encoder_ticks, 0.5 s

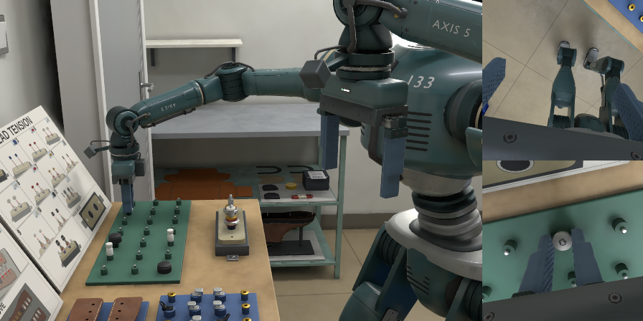R joints 81 65 -93 73 -90 78 -149, 489 -480 32, 0 0 -100, -40 -92 -1, 19. L joints 120 54 -90 116 117 -104 66, 359 211 300, 0 0 -100, 0 -100 0, 110. Torso joints 413. Base. Camera 772 729 518, -42 -86 -30, -90 44 -1
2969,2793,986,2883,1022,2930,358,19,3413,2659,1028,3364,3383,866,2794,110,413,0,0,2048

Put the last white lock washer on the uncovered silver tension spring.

3000,2825,999,2954,1016,2973,396,13,3414,2659,1028,3365,3383,866,2794,110,413,0,0,2048
